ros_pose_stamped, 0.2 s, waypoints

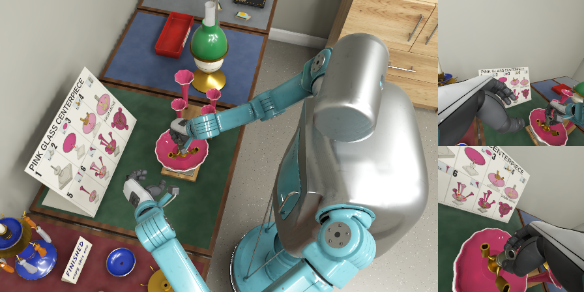R 463 -187 149, 3 2 -100, 71 -71 0, 20, tips 11 29 124, 24 62 125, 7 66 126. L 496 61 346, -23 -73 -65, -96 29 0, 40, tips 15 -19 125, 24 -74 126, 6 -75 125. Base. Camera 308 537 1308, 2 -53 -85, -100 -9 4
right_pose: {position: {x: 0.4627, y: -0.1870, z: 0.1489}, orientation: {x: -0.923, y: -0.383, z: -0.016, w: 0.006}}
right_gripper: {position: 0.0197}
right_thumb: {thumb_x: 0.0110, thumb_y: 0.0294, thumb_z: 0.1237}
right_index: {index_x: 0.0243, index_y: 0.0620, index_z: 0.1250}
right_middle: {middle_x: 0.0066, middle_y: 0.0662, middle_z: 0.1256}
left_pose: {position: {x: 0.4962, y: 0.0607, z: 0.3461}, orientation: {x: 0.540, y: -0.729, z: 0.248, w: 0.338}}
left_gripper: {position: 0.0404}
left_thumb: {thumb_x: 0.0150, thumb_y: -0.0190, thumb_z: 0.1246}
left_index: {index_x: 0.0236, index_y: -0.0743, index_z: 0.1255}
left_middle: {middle_x: 0.0061, middle_y: -0.0746, middle_z: 0.1250}
base: {forward: 0.0000, left: 0.0000, turn_left: 0.000}

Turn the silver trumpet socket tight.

right_pose: {position: {x: 0.4617, y: -0.1871, z: 0.1498}, orientation: {x: -0.944, y: -0.331, z: -0.017, w: 0.005}}
right_gripper: {position: 0.0045}
right_thumb: {thumb_x: 0.0190, thumb_y: 0.0534, thumb_z: 0.1157}
right_index: {index_x: 0.0218, index_y: 0.0507, index_z: 0.1212}
right_middle: {middle_x: 0.0058, middle_y: 0.0515, middle_z: 0.1196}
left_pose: {position: {x: 0.4959, y: 0.0608, z: 0.3463}, orientation: {x: 0.540, y: -0.730, z: 0.248, w: 0.338}}
left_gripper: {position: 0.0402}
left_thumb: {thumb_x: 0.0149, thumb_y: -0.0194, thumb_z: 0.1248}
left_index: {index_x: 0.0236, index_y: -0.0745, index_z: 0.1255}
left_middle: {middle_x: 0.0061, middle_y: -0.0750, middle_z: 0.1251}
